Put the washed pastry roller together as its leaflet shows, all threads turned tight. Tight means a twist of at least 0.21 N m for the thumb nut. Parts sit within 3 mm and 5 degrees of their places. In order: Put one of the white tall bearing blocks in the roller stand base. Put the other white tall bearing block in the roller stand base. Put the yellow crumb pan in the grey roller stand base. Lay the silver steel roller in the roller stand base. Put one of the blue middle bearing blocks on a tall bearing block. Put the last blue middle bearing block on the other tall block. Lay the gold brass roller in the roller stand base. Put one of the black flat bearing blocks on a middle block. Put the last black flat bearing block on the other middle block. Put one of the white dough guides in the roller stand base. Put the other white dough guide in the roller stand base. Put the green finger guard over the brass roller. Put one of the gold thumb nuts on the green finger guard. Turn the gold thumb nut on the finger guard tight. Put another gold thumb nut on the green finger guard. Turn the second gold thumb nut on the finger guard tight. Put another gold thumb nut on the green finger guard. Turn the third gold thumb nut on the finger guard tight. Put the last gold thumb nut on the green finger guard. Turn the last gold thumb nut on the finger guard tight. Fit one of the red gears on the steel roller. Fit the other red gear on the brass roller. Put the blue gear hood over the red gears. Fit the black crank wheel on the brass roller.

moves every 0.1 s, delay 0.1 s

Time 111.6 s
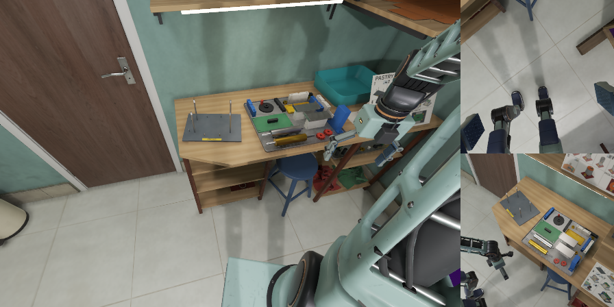C550 R590618337500600500599500486138e548505273

hold
B504499494
B515497480
B528493463
B539490449
B545488441
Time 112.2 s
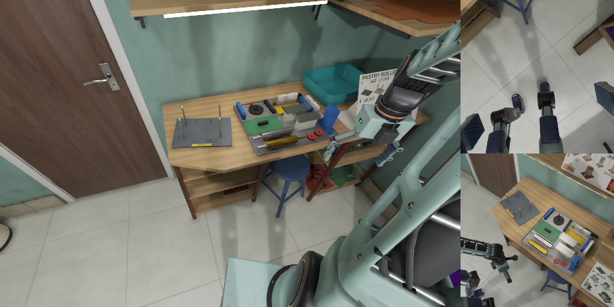C550 R590618337501600500599499486138e547505271

B545488441
B539490448
B528493462
B514497480
hold
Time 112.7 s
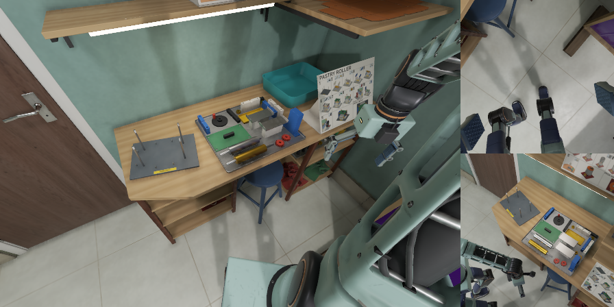C550 R590618337500600500599500486138e547505272

hold
hold
hold
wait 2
B501500501
B505499507
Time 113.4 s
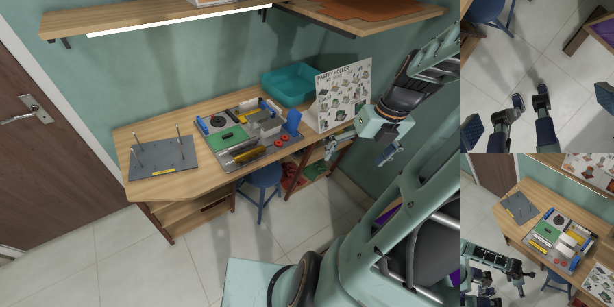C550 R590618337500600500599500486138e548505273

B512496519
B520494532
B528492544
B534491552
B539489561
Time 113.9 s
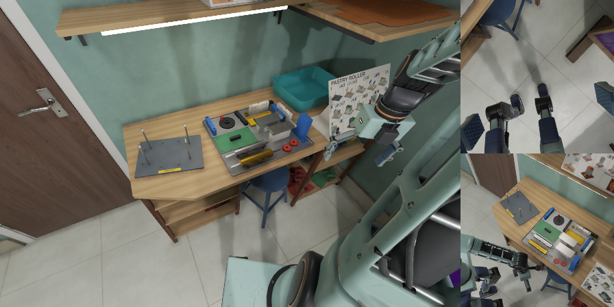C550 R590618337500600500599500486138e548505273

B543488568
B546488573
B548488575
B548489574
B546489571
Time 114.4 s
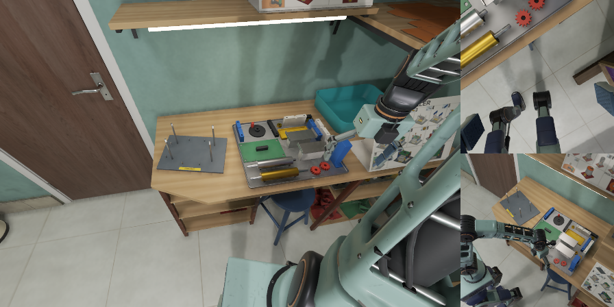C550 R590618337500600500599500486138e548505273

B543489567
B540490563
B533491553
B527492544
B520494532
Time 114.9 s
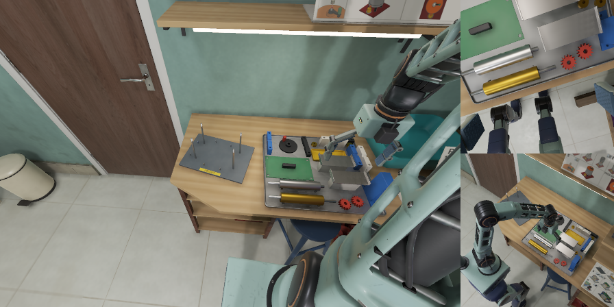C550 R590618337501600500599499486138e548505273

B513496520
hold
hold
hold
hold
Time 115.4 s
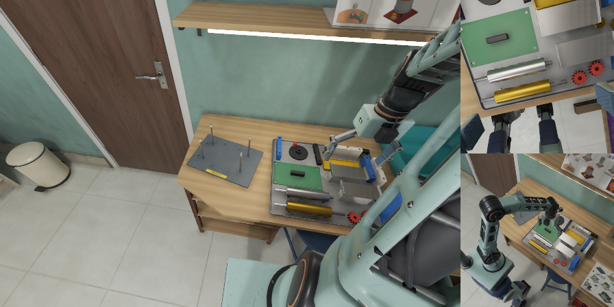C550 R590618337500600500599499486138e548505273

hold
hold
hold
R502499504500503499500
R505498510500506498460
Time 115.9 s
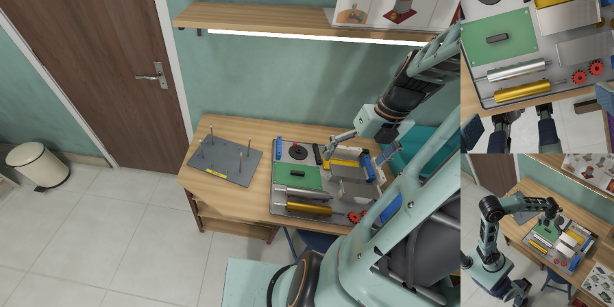C550 R590618337501600500599499485138e548505273

R509500519500512497460
R514503527500518496460
R519509535500522494460
R521514540501524493460
R521517541502525492460
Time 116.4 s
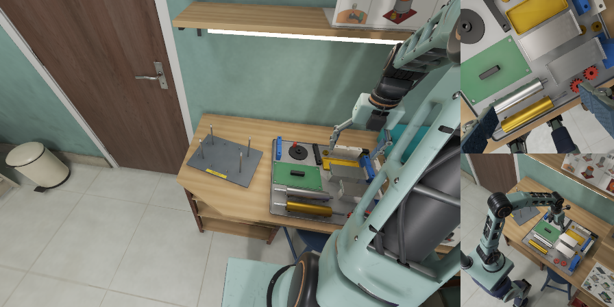C550 R598620352508600498589492456101e551509284

R522520540502526492460
R522522540504526492460
R522523539505525492472
R522524538505525491500
R523526537505525491500
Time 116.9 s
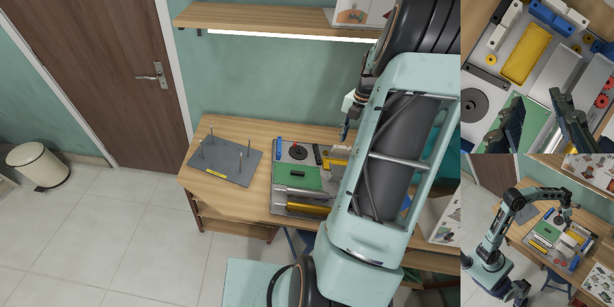C550 R610631373521598496556484419036e553523307

R523528537506525491500
R523529535508525491500
R524531533508525490500
R524532529508524491500
R521531523508522492500
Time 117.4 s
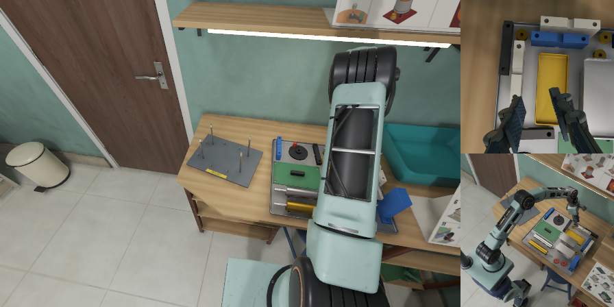C550 R622647392534594493510489401036e554546327

R519529517508519492500
R514521511506513494500
R509513505504507496500
R505505502503503498500
R501502500
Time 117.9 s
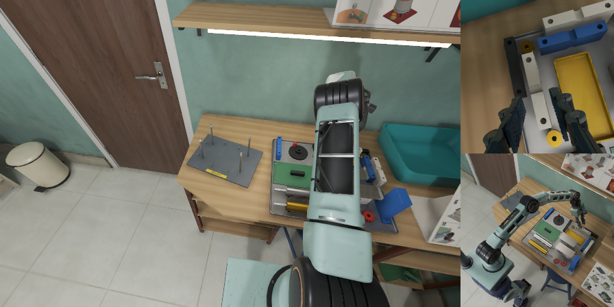C550 R629659399542590492484499401036e555565335

hold
hold
R501503500
R503507500
R506514500
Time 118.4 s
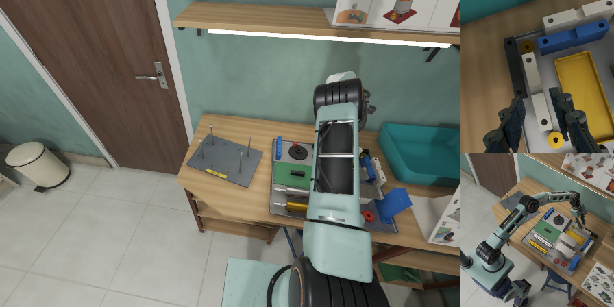C550 R630660399542590493483500401036e555565335

R508518500
R509520499
R509519499500499499500
R508517498
R506513499
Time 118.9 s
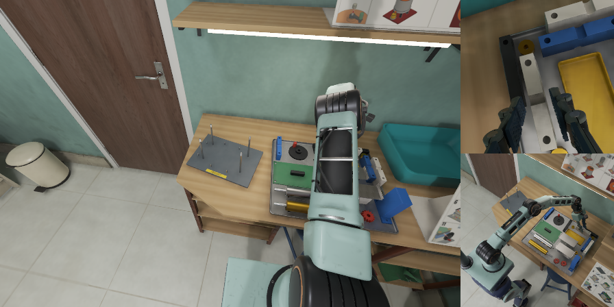C550 R634669399543590493484500401036e559572336

R504508499
R502505500
R501502500
hold
R500500500500500500473
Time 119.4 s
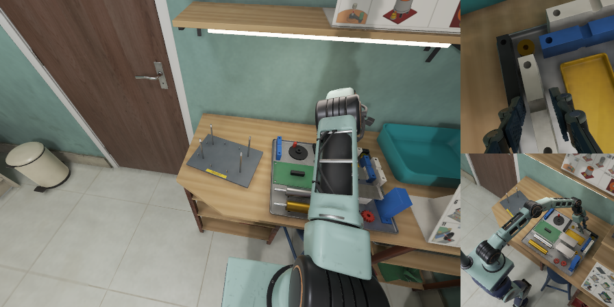C550 R636673398543590493484500401036e560575336

R500500500
hold
hold
hold
hold
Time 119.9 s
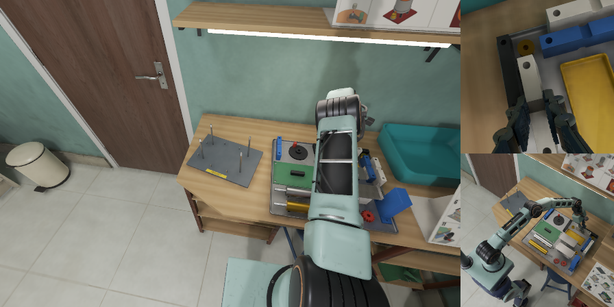C550 R636673398543590493484500401019e560575336

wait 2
R500498500
R500496500
R499490500
R498484500500499501500
R493477499500497501500
R486473499500495501500
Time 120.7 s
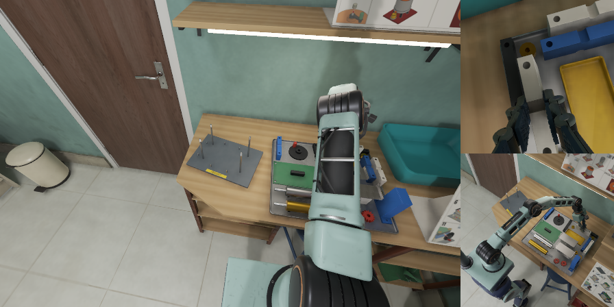C550 R635668398542590494485500401019e560572335

R476470499499492502500
R468469497499491502500
R460471496499490502500
R454473496499488503500
R450475496498488503500
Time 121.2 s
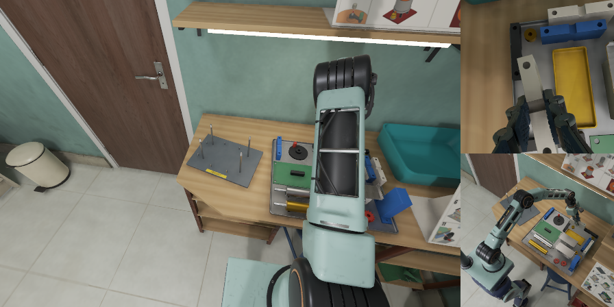C550 R619652397540592501502500400019e550552331

R447476496498488503500
R445479496499487502500
R446481497499487502500
R444482497499487502500
R444483497500487502500
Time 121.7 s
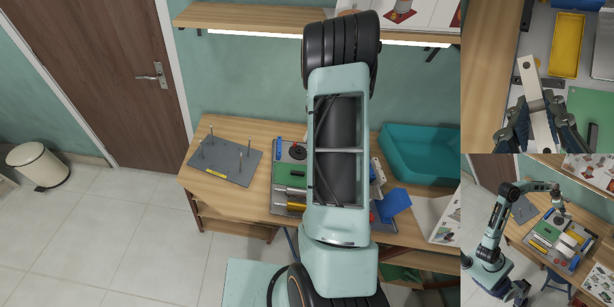C550 R589640395535593509527499404019e535533320

R445484497500488501500
R445485497499488501500
R443487498500487501500
R443488497500487501500
R444489498500487501500
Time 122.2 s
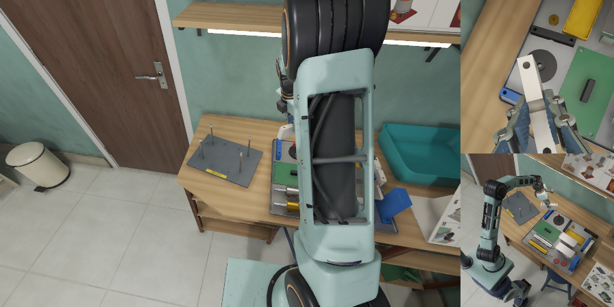C550 R558632393530594518550500413019e524522308

R444490499500487500500
R443492499501487500500
R443493500501488500500
R443494500501488500500
R443496501501487499500
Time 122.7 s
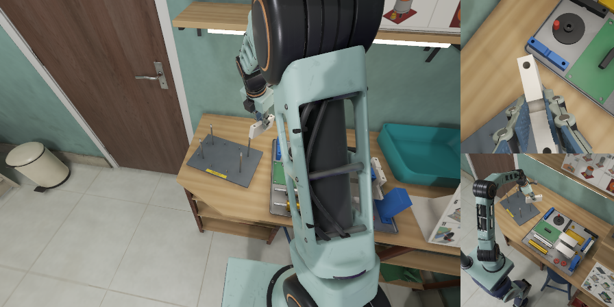C550 R527628393525593525569501428019e515518299

R443498502502487499500
R441500504502487499500
R442503506502487499500
R445508507502487499500
R450511508502488499500
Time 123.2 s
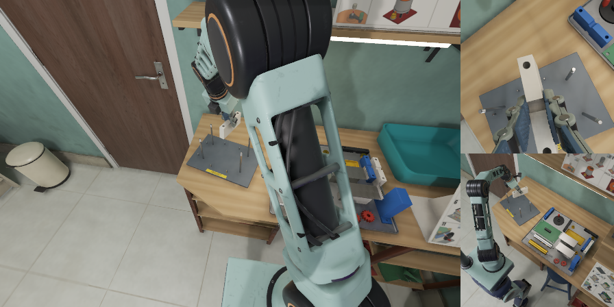C550 R495628395520592534585501447019e505520297

R459511508502490499500
R471509507501493499500
R484506505501496500500
R493503502
hold
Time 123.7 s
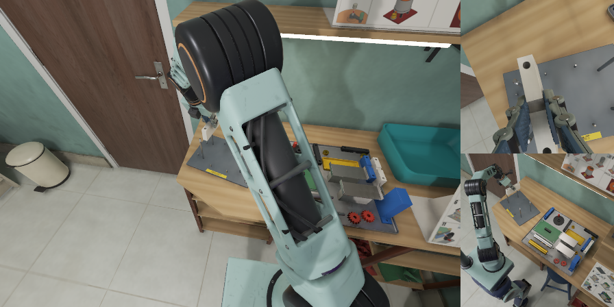C550 R478633398517591539591500459019e497527300

hold
hold
R496500502
R491501504
R486503507500500499500
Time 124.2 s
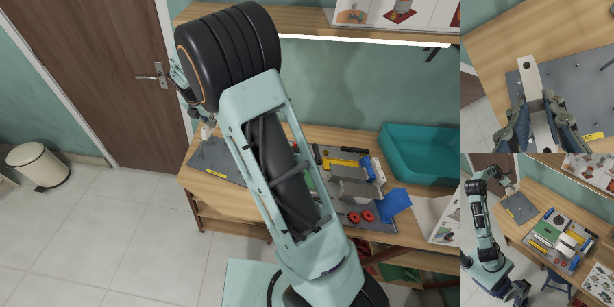C550 R477633399517591539591500459019e497527301

R483503509501499499500
R487505506
R493506503
R498506502
R500506501
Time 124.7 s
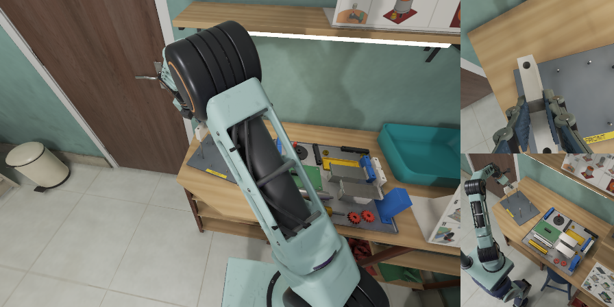C550 R471636402518590539592500460019e493532304

R500504500
R501503499
hold
hold
R500499500
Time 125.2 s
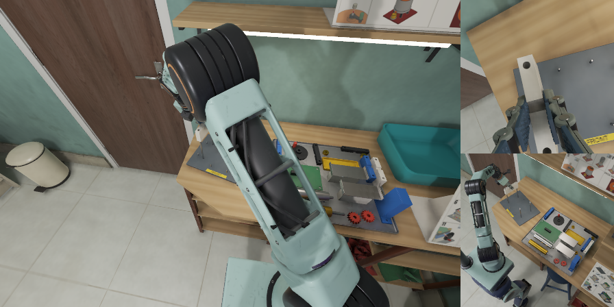C550 R471638402517590539592500460019e492533304

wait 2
R500500500
R500501500
R500503500
R500504500
R500505500
R500505499
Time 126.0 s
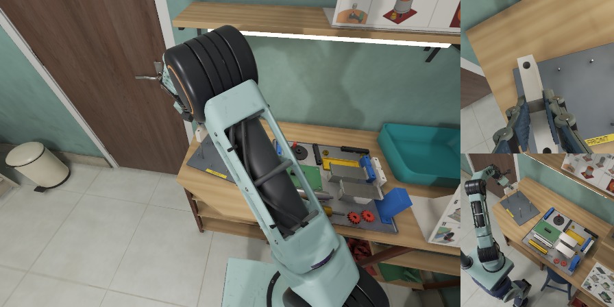C550 R471639402517590539592500460019e492534305

R500504499
R500503500
R500502500
hold
hold
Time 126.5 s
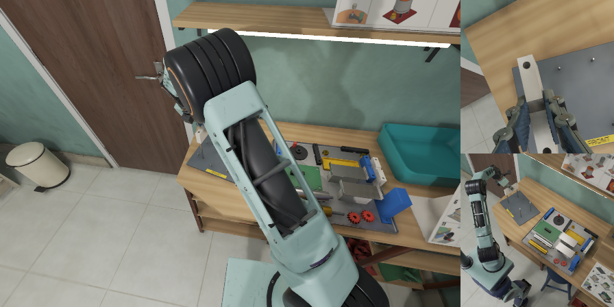C550 R471641402517590539592500460019e491534305

R500500500
R500499500
R500497500
R500496500
hold
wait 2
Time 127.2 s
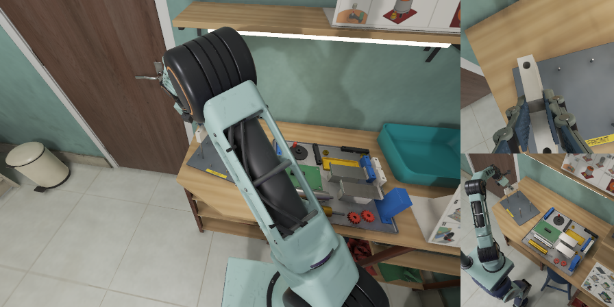C550 R471640402517590539592500460019e491534305

R500499500500501501500
hold
R500500500
R500503500
R500504500
R500503499
